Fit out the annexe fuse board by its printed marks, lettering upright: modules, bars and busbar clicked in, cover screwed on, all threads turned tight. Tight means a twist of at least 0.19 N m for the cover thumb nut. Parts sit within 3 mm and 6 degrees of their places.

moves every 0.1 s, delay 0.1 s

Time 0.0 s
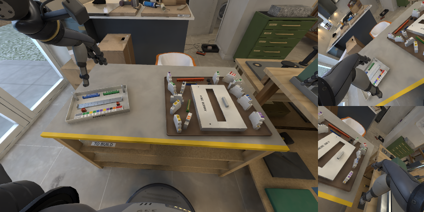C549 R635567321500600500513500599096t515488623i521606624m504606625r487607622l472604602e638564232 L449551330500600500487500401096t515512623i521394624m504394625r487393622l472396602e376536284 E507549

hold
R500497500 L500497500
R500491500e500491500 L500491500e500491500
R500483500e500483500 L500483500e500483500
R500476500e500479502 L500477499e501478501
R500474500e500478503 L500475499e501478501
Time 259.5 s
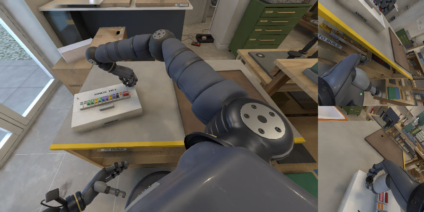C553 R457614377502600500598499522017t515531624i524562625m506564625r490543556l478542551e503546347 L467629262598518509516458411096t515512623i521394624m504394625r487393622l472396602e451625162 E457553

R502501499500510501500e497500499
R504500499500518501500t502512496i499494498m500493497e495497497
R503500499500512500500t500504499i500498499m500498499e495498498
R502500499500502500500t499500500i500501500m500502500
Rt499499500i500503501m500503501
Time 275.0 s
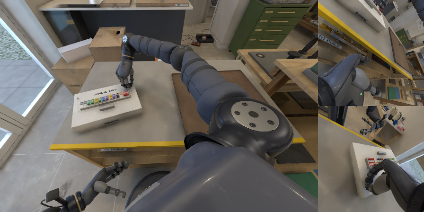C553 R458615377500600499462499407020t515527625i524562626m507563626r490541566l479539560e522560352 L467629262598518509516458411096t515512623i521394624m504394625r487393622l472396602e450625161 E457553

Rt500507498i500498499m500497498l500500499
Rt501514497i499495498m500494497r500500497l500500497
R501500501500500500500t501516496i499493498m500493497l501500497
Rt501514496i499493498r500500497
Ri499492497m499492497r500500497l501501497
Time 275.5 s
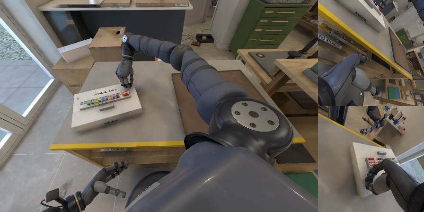C553 R458615377500600500462500407017t515530624i524562625m506563625r490540563l479539557e522560352 L467629262598518509516458411096t515512623i521394624m504394625r487393622l472396602e450625161 E457553

R500500499500514500500t501514496
R499500499501537500500m500491497r500500497l500500498e546498506
R499499499501551500500t501516496i498492498m500493497r500501497l500500498
R500499499500555501500t501516495l500500498
R499499500500551501500t502516495r500501497l500501498e549490497
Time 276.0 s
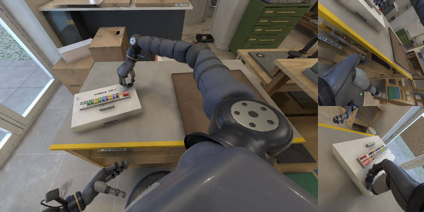C553 R457615377501600500413501452017t514530624i524561625m506562625r490541558l479540553e544559353 L467629262598518509516458411096t515512623i521394624m504394625r487393622l472396602e450625161 E457553

R499500500500544501500t503516495
R499500500501539501500e524484497
R499500500501537500500r499501499l500501499
R499499500500535500500
R499499500500534501500e504489500
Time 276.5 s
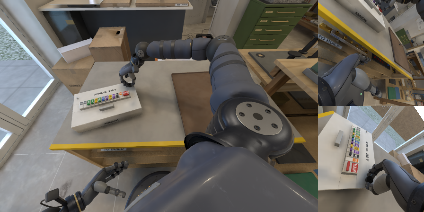C553 R457615377501600500403501524017t515530624i524561625m506562625r490542556l478541551e556551352 L467629262598518509516458411096t515512623i521394624m504394625r487393622l472396602e450625161 E457553

R499500500500534501500
R500499500500536500500
R499499500500538500500
R499499501500543500500e479499505
R500499501500550500500
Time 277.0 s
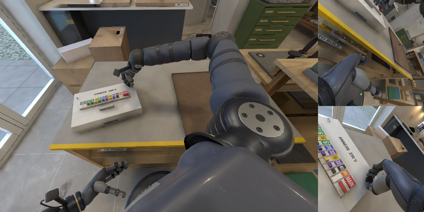C553 R457615377500600499441501581017t514530624i524561625m506562625r490542556l478541551e551550353 L467628262598518509516458411096t515512623i521394624m504394625r487393622l472396602e450625161 E457553

R500499501501555500500
R500499501501556499500e452502503
R500499501500556499500
R500498501500556499500
R501499501500556499500e452507493
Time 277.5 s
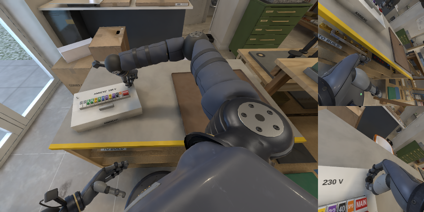C553 R458614378499600500539501592017t514530624i524561625m506562625r490542556l478541551e528552354 L467628262598518509516458410096t515512623i521394624m504394625r487393622l472396602e450625162 E457553

R501499500500556499500e452495491
R502500499500557498500e453486488 Le502499500
R502499499499557498500e455484485 Le502498501
R501499500499543499500t502509498i499496499m500496499e466487487
R501498500500519500500t499500500i500499500m500501500
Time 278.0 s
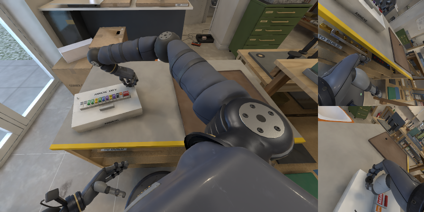C553 R458615377500600500598500519017t514529624i524561625m506562625r490542556l478541551e505547347 L467629262598518509516458411096t515512623i521394624m504394625r487393622l472396602e451625162 E457553

Rt500498500i500501500m500502500e495493498
R501499499499499500500t500498500i500503500m500503500
R500500499500485500500t501498500i500504500m500504500
R500500500500464500500t501496500i500508500m500506500r500499502l500499501e517483506
R500499500499449500500r501497503l500499504
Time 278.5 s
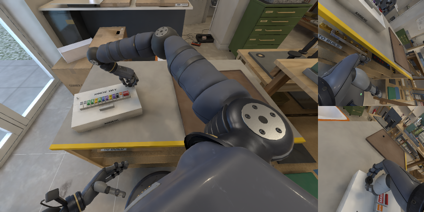C553 R458615377500600501595500532025t514526624i524565626m506566625r490542556l478541551e506544347 L467629262598518509516458411096t515512623i521394624m504394625r487393622l472396602e451625162 E457553

R500499500499445499500t500498500r500499506l500499503
R500500500500445500500m501501500r500500504l501499505
R499500500500445500500r500500503l501499504
R499500499499444500500r500500502l501499504
R500500499499444500500r500500502e549498504
